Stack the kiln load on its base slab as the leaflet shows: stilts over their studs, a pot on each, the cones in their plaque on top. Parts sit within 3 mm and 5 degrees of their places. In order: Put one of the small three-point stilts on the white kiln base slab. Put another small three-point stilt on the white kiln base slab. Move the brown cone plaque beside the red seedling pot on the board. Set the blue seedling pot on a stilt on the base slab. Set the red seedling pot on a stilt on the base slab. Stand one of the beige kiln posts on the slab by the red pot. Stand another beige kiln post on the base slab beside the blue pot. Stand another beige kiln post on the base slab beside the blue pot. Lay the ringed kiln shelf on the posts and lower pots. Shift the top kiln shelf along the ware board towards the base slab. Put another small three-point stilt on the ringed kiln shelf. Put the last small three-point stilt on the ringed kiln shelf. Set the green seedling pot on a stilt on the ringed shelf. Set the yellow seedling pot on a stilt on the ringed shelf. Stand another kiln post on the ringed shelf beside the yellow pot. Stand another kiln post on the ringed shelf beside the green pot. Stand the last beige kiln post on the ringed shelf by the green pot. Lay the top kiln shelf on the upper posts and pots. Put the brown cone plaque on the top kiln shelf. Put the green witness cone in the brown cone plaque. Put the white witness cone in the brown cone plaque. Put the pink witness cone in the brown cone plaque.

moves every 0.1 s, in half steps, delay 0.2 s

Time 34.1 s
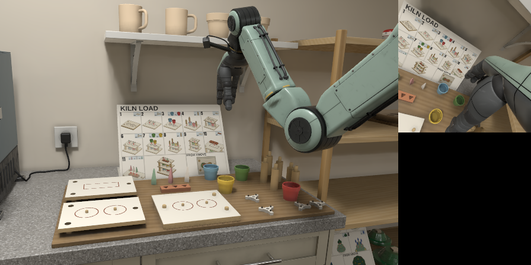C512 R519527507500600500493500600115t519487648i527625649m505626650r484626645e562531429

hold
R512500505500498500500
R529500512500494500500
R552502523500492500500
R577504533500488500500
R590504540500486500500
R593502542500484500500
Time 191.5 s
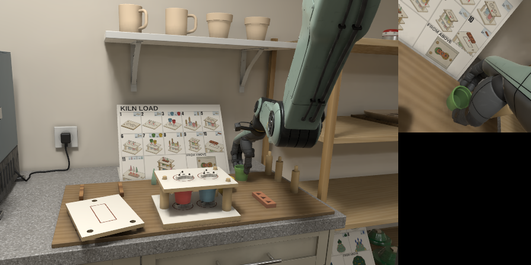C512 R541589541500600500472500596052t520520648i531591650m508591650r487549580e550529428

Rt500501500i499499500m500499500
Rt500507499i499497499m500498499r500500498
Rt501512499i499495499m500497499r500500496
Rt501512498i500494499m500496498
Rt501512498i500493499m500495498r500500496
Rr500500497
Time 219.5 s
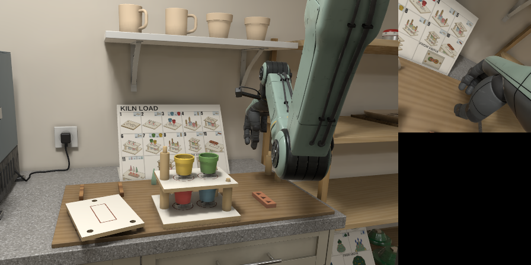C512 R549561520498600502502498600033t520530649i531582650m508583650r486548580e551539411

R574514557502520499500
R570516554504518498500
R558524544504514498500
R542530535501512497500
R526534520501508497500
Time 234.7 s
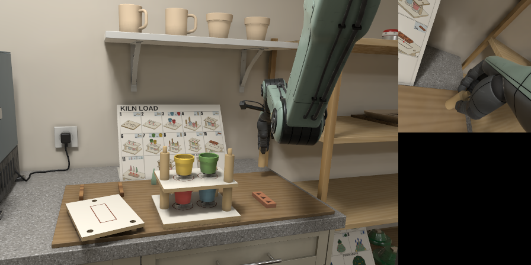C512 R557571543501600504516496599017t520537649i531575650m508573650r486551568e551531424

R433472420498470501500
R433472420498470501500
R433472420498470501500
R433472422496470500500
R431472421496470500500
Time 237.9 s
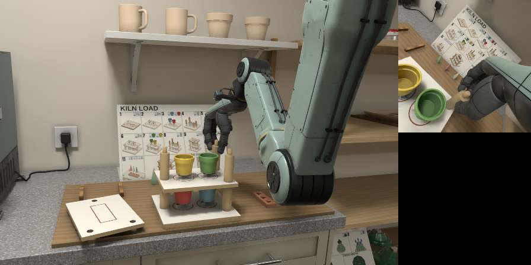C512 R513558491500600505452496588021t520535649i531576650m508574650r486551568e544546391

Rt500493500i500508500m500511500r500498505
Rt500495500i500505500m500507500r500499506
Rt500498500r500499506
Rr500499506
Rr500499505
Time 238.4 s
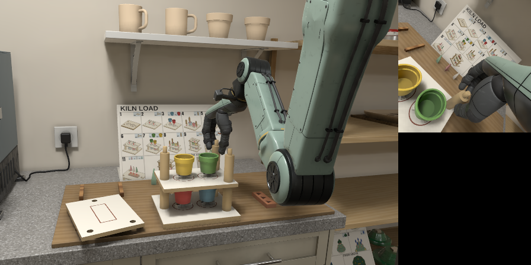C512 R513558491500600504452496588035t519529649i531583650m508584650r486550573e544546391

Rr500499504
hold
hold
R500480500
R497460499
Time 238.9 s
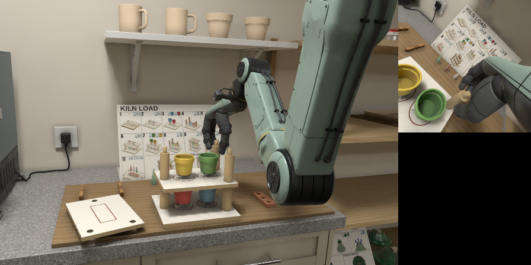C512 R513558491500600504452496588035t519529649i531583650m508583650r487549579e544546391

R480454501500506500500
R463462503498512501500
R444486504498516501500
R428512505500520500500
R412530500500526500500
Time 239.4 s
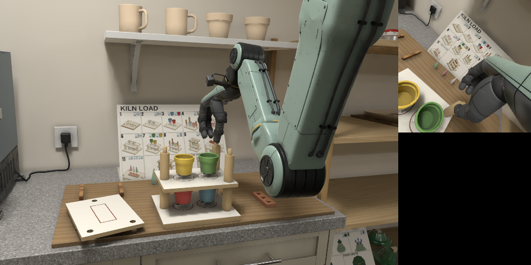C512 R506549491499600504459496591035t519529649i531583650m508583650r487549579e540544397

R405536494499530503500
R404536483501534502500
R405538476501536502500
R407538466501536502500
R412538459499538503500
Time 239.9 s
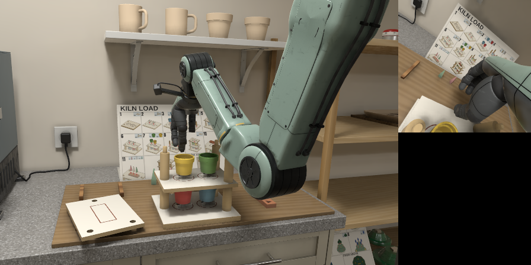C512 R480559489500600503489497599035t519529649i531583650m508583650r487549579e529544394

R416540453498540501500
R419542447498542501500
R424544442499542503500
R429548440498544501500
R433548438498544501500
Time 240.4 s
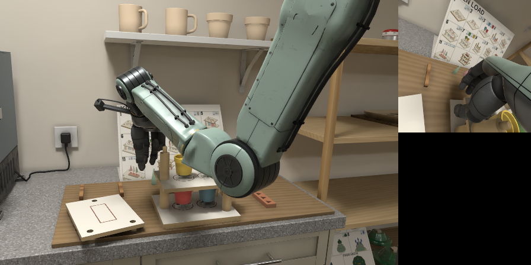C512 R457571475500600502528498596035t519529649i531583650m508583650r487549579e516541391

R434548437498544501500
R438546439496544502500
R445542445496540502500
R459530454498536501500
R473516464498534501500
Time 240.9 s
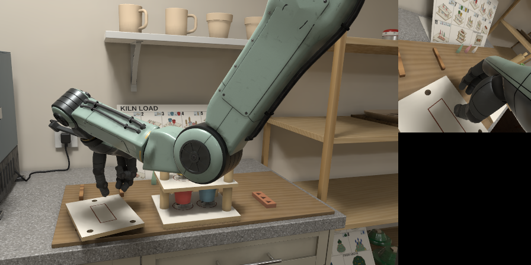C512 R440584458500600501565499576035t519529649i531583650m508583650r487549579e499534391

R492502475496534502500
R504494482497532499500
R508504489497524499500
R504518496498512501500
R504516498498504501500
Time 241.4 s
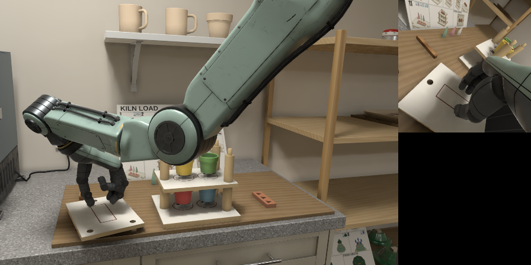C512 R437586451500600500585499553035t519529649i531583650m508583650r487549579e491528393

hold
hold
R500500500500500500500
Rt500492502i500512500m500504500r500500502
Rt499468500i500531497m500520499r499501515
Rt499446491i498558485m499545493r497530547
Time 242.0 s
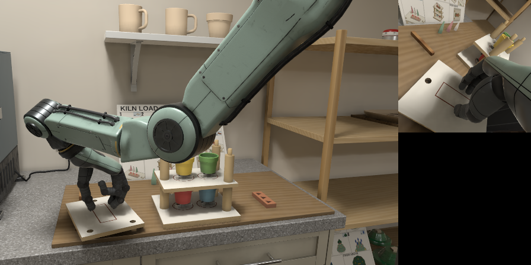C512 R438588451500600500586500552038t519528649i531585650m508584650r487549580e491527394

R500498500t499443481i497553481m498560482r495582550
Rt499459480i496540479m497551478r498601524
Rt498479484
Rt501492492i499508494r502528491
Rt502497496i500502498m500503497r501511494
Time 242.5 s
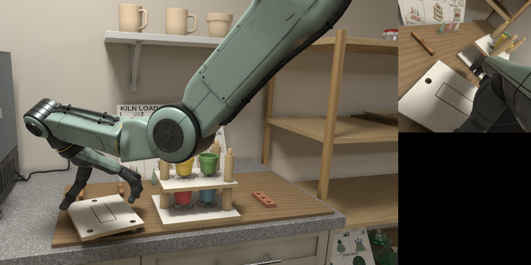C512 R438588451500600500586500552115t518460630i527653628m505653629r483645628e491527394

Rt502499498
hold
R500502500t500502501i500498502m500498502r500499502
R500514500t500505504i500495505m500495505r500495505
R500526500t500505504m500495505r500495505
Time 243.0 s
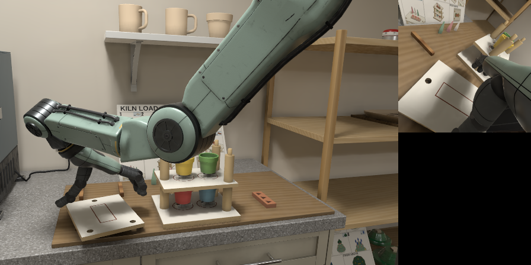C512 R438588451500600500586500552115t519457626i527655626m505656627r484656623e490527394

R498532501t500505504i500496504m500495504r500496503
R498534501t500504502m500498500
R500528500t500501500m500499501r500499501
R502520499t500501500i500499501
R502510499t500504503i500496502m500498502
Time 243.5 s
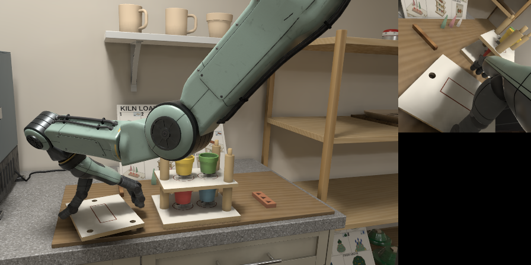C512 R437597451500600500586500552115t519463631i527649632m505650632r484650628e489527394

Rt500499500i500499501m500501500
Rt500499500i500501499m500500501
Rt500500503i500498503m500497503r500497503
Rt500504505i500495504m500494505r500495504
Rm500494504r500495504
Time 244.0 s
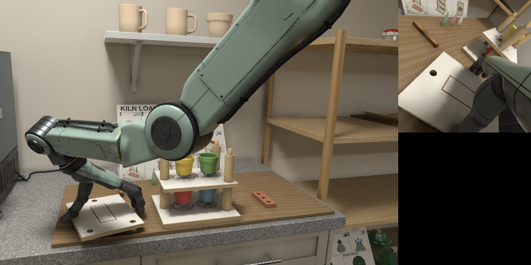C512 R438598451500600500586500552115t519464632i527648633m505649634r484649629e490527394

Rt500503502i500494504m500495504r500495504
Ri500496504m500495504r500495504
Rt500502501i500496504m500495504r500495504
Ri500501499m500495503r500495504
Rt500502501m500499500r500495504
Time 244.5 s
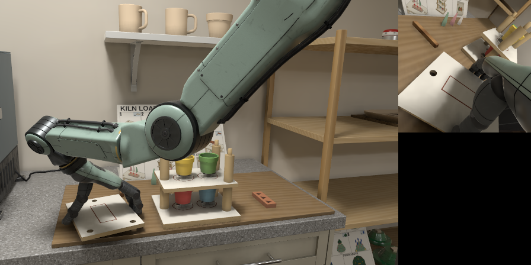C512 R438598451500600500586500552115t519469637i527641640m505641641r484641636e490527394

Rt500504502r500499500
Rt500505502
Rt500504502i500498501m500498501r500497501
Rt500510504i500493503m500494502r500497501
Rt500518507i500489505m500491503r500496502
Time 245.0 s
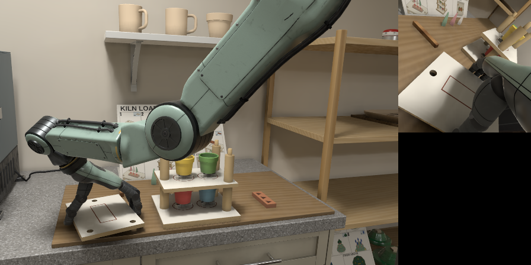C512 R438598451500600500585500552115t519473639i527642638m505640641r484640637e490527394

Rt501521507i500489504m500491502r500494502
Ri500489505m500491503
hold
Rt500520506m500490502
Ri500489504m500490502
R498502501500502500500
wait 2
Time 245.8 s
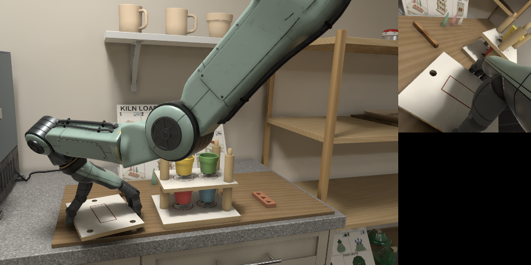C512 R438598451500600500585500552115t520475640i527639640m505639642r484639638e489527394

R497484504500498500500
R497464513500492500500
R497442530500480500500
R498424546500468500500
R499416556500462500500t498519506i500490504r501494502
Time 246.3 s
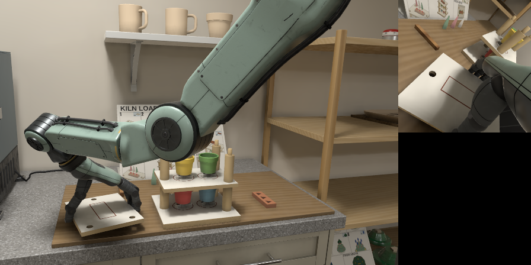C512 R437593453501600500583500556115t521475640i527639640m505639642r484638638e491528394

R504414561500462500500
R512412559501466502500
R519412555501472502500
R529412548502478499500
R540414543502480499500
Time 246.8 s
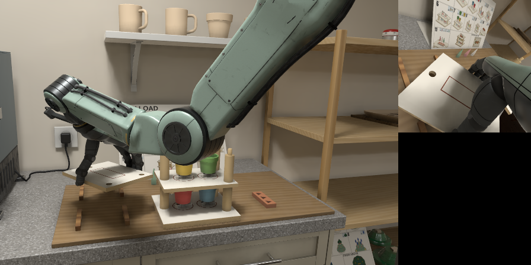C512 R438570469500600500559501581115t520475640i527639640m505639642r484638638e496530398

R549420536500472500500t497519506i500491503m501491502
R557432525500462500500
R556452510502450499500
R556472496502442499500
R565484487500438500500r500493503
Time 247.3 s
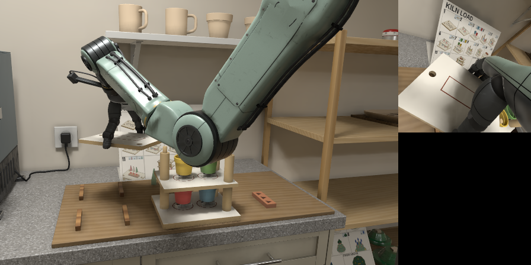C512 R451550479500600500532500595115t520475640i527639640m505639642r484638638e506534400

R579490483500440500500
R593492484501452502500
R601494487500468500500
R604494488500482500500r500492503
R601494487500490500500
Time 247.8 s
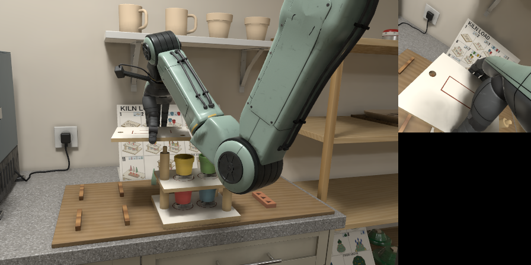C512 R472547475499600501480499598115t520475640i527639640m505639642r484638638e527544393

R587496490499494498500
R568500493499496498500
R543510496
R521520498
R506514499499500498500t498518505i500492503r501491503
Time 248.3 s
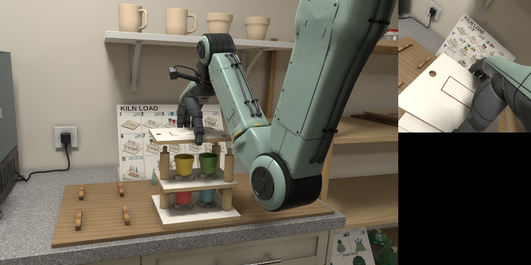C512 R496547473499600501471499596115t519475640i527639640m505639642r484638638e538547386

hold
hold
hold
R502502499499500503500
R502508499t496517505m501490502
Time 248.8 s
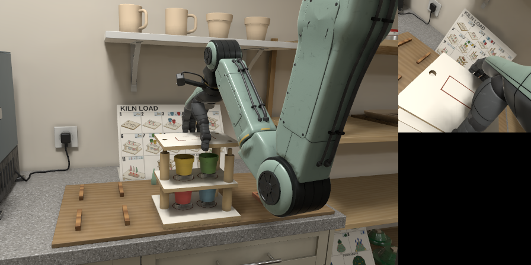C512 R497550473500600500471500596115t521475640i527639639m505639642r484638638e539547385

R502510499
R501512497
R501514497
R499514498
R500512500501498502500
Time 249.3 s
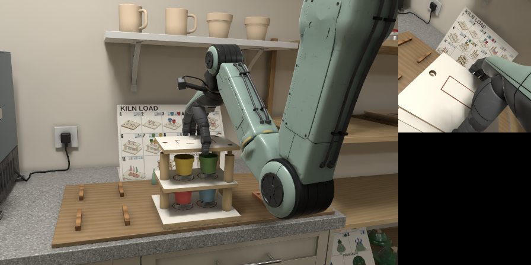C512 R497554473499600500471500596115t520475640i527639639m505639642r484638638e540548382

R500510500
Rt495517505r501490504
R501498497
hold
Ri500492503r501488504
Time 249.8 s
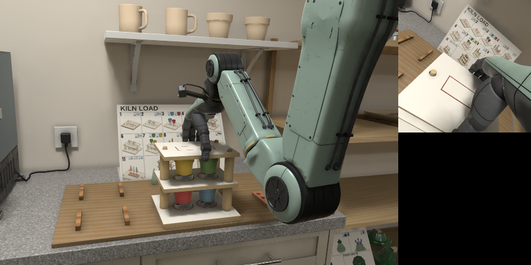C512 R497557473498600500470499595115t520475640i527639639m505639642r484638638e541548380

R500500500t498512504i500494502m500493502r500492503
Rt499504502i500498501m500497501r500497501
Rt500499500i500501500m500501500r500501500
Rt497500499i500501499m500501499r500501499
Rt501499499r500501499
Rt499499499i500501499m500501499
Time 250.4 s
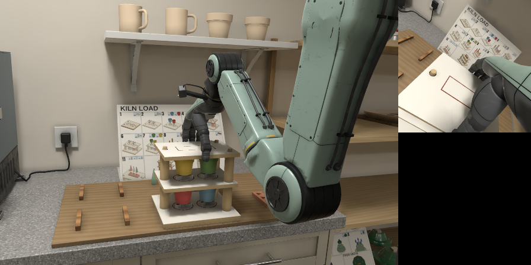C512 R497557472498600500470499595115t520474639i527641639m505641642r484640638e541548380

Rt497497498i500503497m500503497r500503498
Rt498491494i500508493m500506493r501503496
Rt500489490i500508493m500508493r500510491
Rt502494493i500505496m500506495r500507493
R500498500t502499498i500501500r499505496
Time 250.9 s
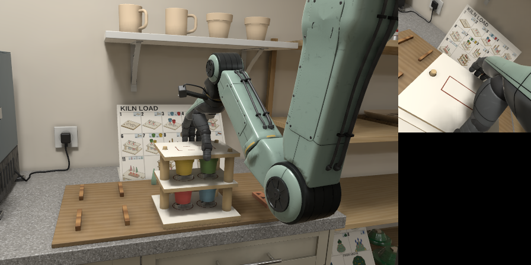C512 R497557472498600500470499595115t518464633i527648632m505647635r485645633e541548380

R500488500
R500476500
R500466500
R500460500
R500466500
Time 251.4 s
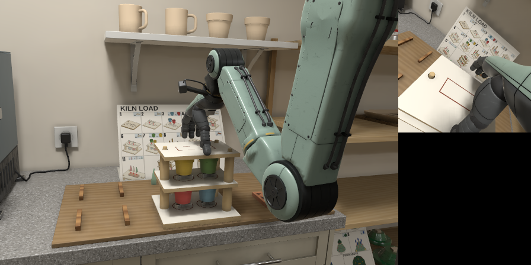C512 R497552472498600501470499595115t520463631i527649632m505650633r484650629e540548383

R500474500
R500486500
hold
hold
R497492504499492498500
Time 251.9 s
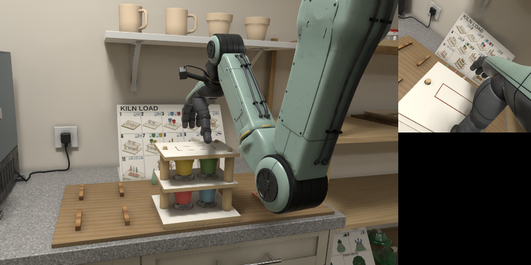C512 R497547472498600500470499595115t520463631i527649632m505650633r484650629e538547387

R495486507499484498500
R496484509499482498500
R497488508499484498500
R500492504
R500496500
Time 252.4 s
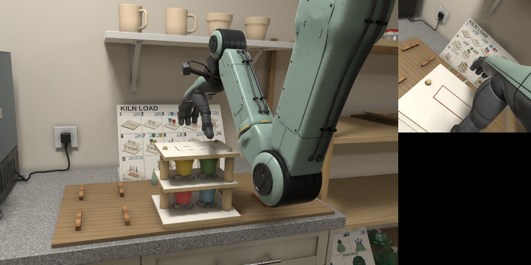C512 R496544474500600500458500591115t520463631i527649632m505650633r484650629e537546391

hold
hold
hold
B494500500
B483500500
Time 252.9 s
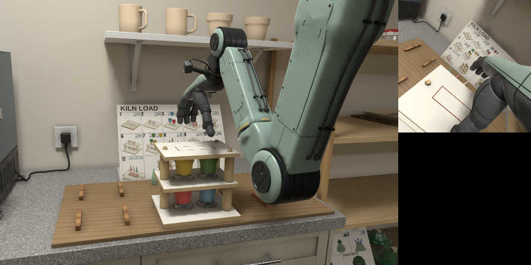C512 R496543474500600500458500591115t520463631i527649632m505650633r484650629e537546392

B471500500
B461500499
B452500499
B448500500
B446500500
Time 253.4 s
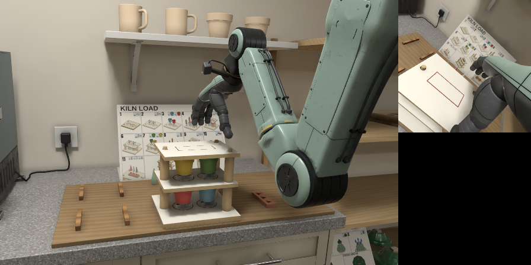C512 R513543470500600500458500591115t520463631i527649632m505650633r484650629e554546388

B447500500
B451500500
B457500500
B465500500
B477500500
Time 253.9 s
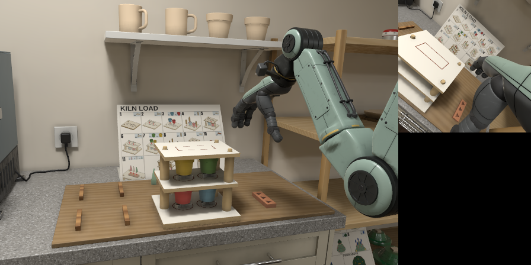C512 R541543464499600500458500591115t520463631i527649632m505650633r484650629e581546381

B489500500
hold
hold
hold
hold
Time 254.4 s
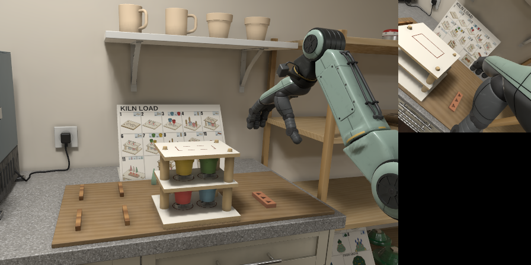C512 R546543462500600500458500591115t520463631i527649632m505650633r484650629e587546380

hold
hold
hold
hold
Rt500501502i500498503m500499501
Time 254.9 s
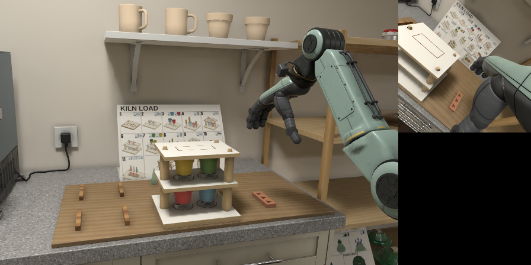C512 R547543462500600500458500591115t520463631i527649632m505650633r484650629e587546380

Rt500507506i501492508m501495504r500484506
Rt503513511i503484513m502488510r500438505
Rt500519512i503482512m502486512r501407474
Rt497517510i502484509m502483512r502422447
Rt500512506i501490505m501486508r502462449
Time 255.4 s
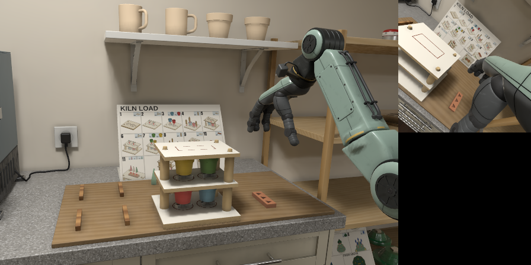C512 R547543462500600500458500591115t521475642i530635644m507639642r484586632e587546380

hold
Rt501502501r501499492
Rt499501500i500497501
R500508509500502500500t499504501i500496501m500496500
R503520523t499506502i500498501m500497500r500500499
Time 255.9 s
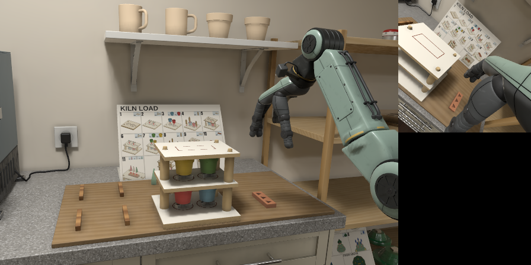C512 R547543462500600500458500591115t520487647i531625649m508625650r486548580e587546380

R506534539500506500500t500502501m500501500
R510548555500508500500t500501500i500499500m500499500
R512560563500508500500t500504501i500496501m500496500r500500499
R511564566502510499500t500512502i500494501m500492500r500500497
R511568562503510501500t500499500i500501500m500499500r500500501
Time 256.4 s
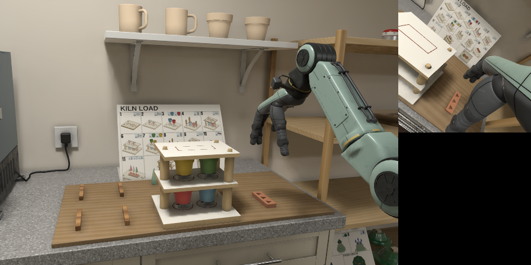C512 R549554474500600498463502593111t520492649i531621650m508622650r486548579e588545382

R510574555503508501500
R508582547503508501500i500503499r500500502
R506586539503506501500
R505586527504504500500
R504582516
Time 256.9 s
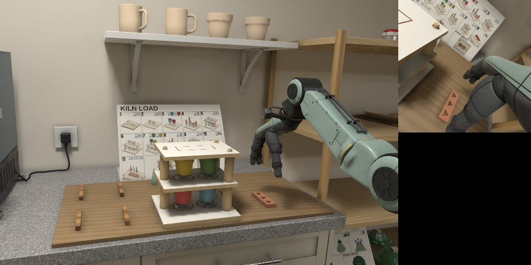C512 R551576489499600498470502595111t519491649i531621650m508621650r486548580e589545384

R502568508502502499500
R501548502
R500526500
hold
hold
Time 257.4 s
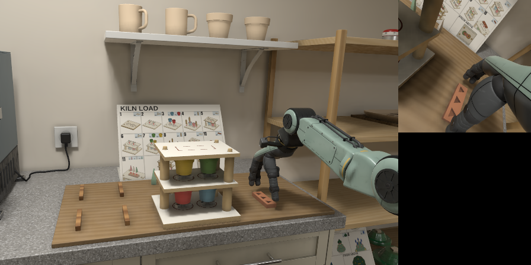C512 R552592491500600499471501596111t519491649i531621650m508621650r486548580e589545383

hold
hold
R500512500
R501524502503500501500
R501524502
R502520499
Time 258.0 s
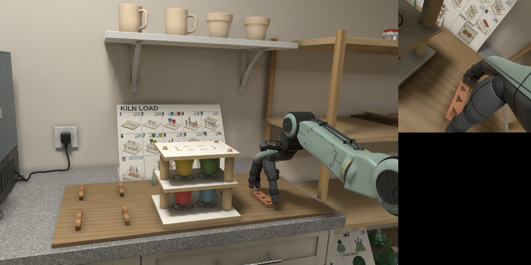C512 R552594492500600500471500596111t519491649i531621650m508621650r486548580e590545382

hold
R500504500
hold
Rt500504500i500497500m500497500
Rt500505500i500495500m500495500
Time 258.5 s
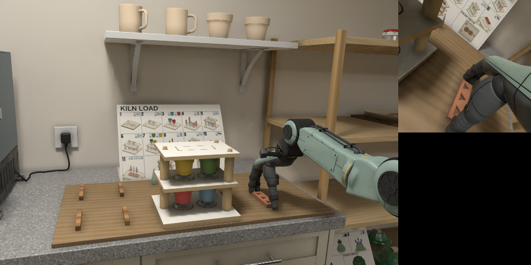C512 R552597492500600500471499596111t519491649i531621650m508621650r486548580e590545381

Rt500505500
Rt500504500i500496500m500495500
Rt500505500i500496500m500495500
Ri500496500m500495500
Rt500499500i500496500m501500500
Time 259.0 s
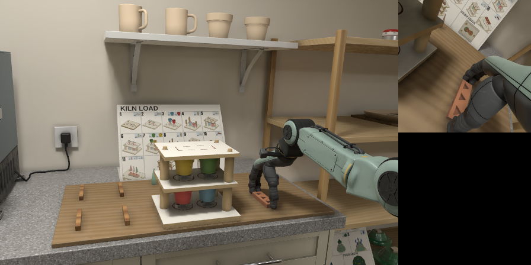C512 R552597492500600500471499596097t520498649i531614650m508614650r486548580e590545381

Rt500503501i500499500m500499500
Rt500509501i500498500m500497500r500500497
Rt500515501i500496501m500494500r500500496
Rt500514501i500495501
Ri499493501m500493500r500500496
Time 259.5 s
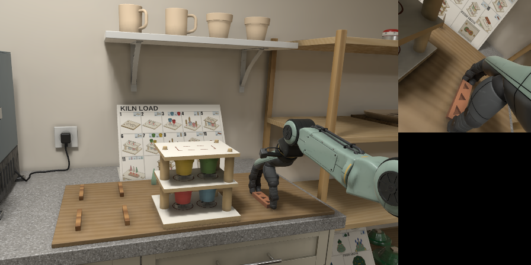C512 R552597492500600500471500596094t520500649i531613650m508613650r486548577e590545381

hold
Rr500500497
Rr500501497
R499488498
R499470498r500501497
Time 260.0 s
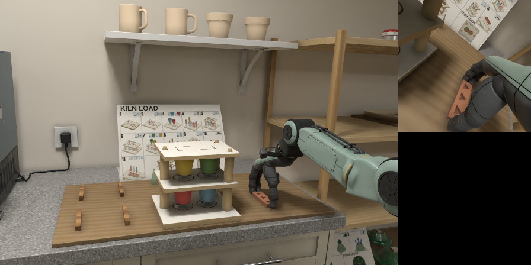C512 R552597492500600501471499596093t520500649i530613650m508613650r486549572e590545381

R500448500
R500424500r500501497
R500408500
R498400501
R494398501497494499500r500501499
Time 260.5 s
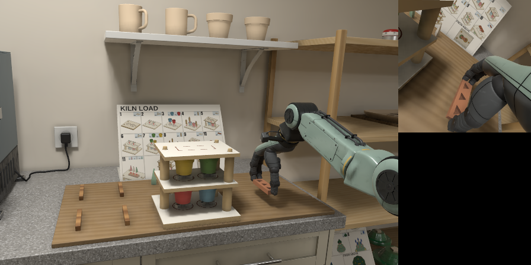C512 R552581491499600501471499596093t520500649i530613650m508613650r486550568e589545383

R487400496497488499500
R474404493500478500500
R460410487500466500500
R445424481497454499500
R430440477497444499500
